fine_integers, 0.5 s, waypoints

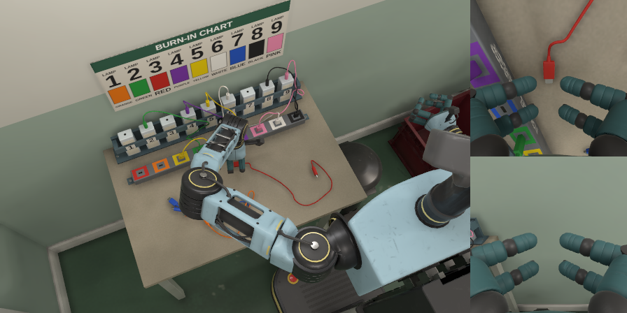R 420 -363 977, 100 0 -9, 0 -100 0, 21, tips 19 -19 109, 19 19 109, -19 19 109, -19 -19 109. L 498 237 845, 0 0 -100, -96 28 0, 22, tips 19 19 109, 19 -20 109, -19 -19 109, -19 19 109. Base. Camera -35 433 2125, 39 -14 -91, -37 -93 -1
41978,-36281,97746,-23135,-83,-21240,2118,1858,-1881,10923,1857,1857,10873,-1857,1918,10919,-1857,-1905,10906,49810,23750,84537,18877,-25094,-46,2229,1856,1892,10942,1857,-1956,10944,-1857,-1930,10912,-1857,1918,10894,0,0,0

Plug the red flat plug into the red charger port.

41984,-36286,97747,-23127,-76,-21239,2117,1857,-1883,10919,1857,1859,10863,-1857,1921,10909,-1857,-1870,10917,49251,21976,82508,18967,-25012,-37,2237,1856,1896,10948,1857,-2035,10957,-1857,-1969,10969,-1857,1906,10883,4,1,1
